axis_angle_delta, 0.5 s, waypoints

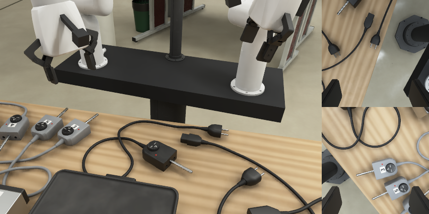R 540 -78 190, 12 21 -97, 87 -49 0, 89. L 418 317 255, 9 -23 -97, -91 -41 2, 89. Camera 1023 294 501, -77 -25 -59, -31 95 0

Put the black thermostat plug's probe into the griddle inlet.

right position: 0.6 13.4 -7.5; rotation: 0.89 -0.39 0.22 33.1
left position: 0.0 0.0 0.0
